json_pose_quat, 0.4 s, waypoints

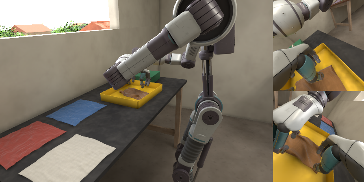R 530 -423 86, 0 2 -100, 35 94 2, 40, tips 21 28 153, 30 88 155, 6 88 154. L 392 -365 81, 0 1 -100, 36 93 1, 40, tips 22 -28 153, 30 -88 154, 6 -88 155. Base. Camera 22 1040 565, 28 -90 -35, -96 -29 -3
{"right": {"position": [0.530, -0.423, 0.086], "rotation": [0.001, -0.180, -0.984, -0.010], "gripper": 0.040, "thumb": [0.021, 0.028, 0.153], "index": [0.030, 0.088, 0.155], "middle": [0.006, 0.088, 0.154]}, "left": {"position": [0.392, -0.365, 0.081], "rotation": [0.003, -0.182, -0.983, -0.005], "gripper": 0.040, "thumb": [0.022, -0.028, 0.153], "index": [0.030, -0.088, 0.154], "middle": [0.006, -0.088, 0.155]}, "base": [0.000, 0.000, 0.000]}

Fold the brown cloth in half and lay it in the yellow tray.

{"right": {"position": [0.528, -0.427, 0.023], "rotation": [-0.003, -0.191, -0.982, -0.019], "thumb": [0.021, 0.027, 0.153], "middle": [0.006, 0.087, 0.155]}, "left": {"position": [0.390, -0.369, 0.021], "rotation": [-0.001, -0.192, -0.981, -0.021], "gripper": 0.039, "thumb": [0.021, -0.028, 0.153], "middle": [0.006, -0.088, 0.154]}}
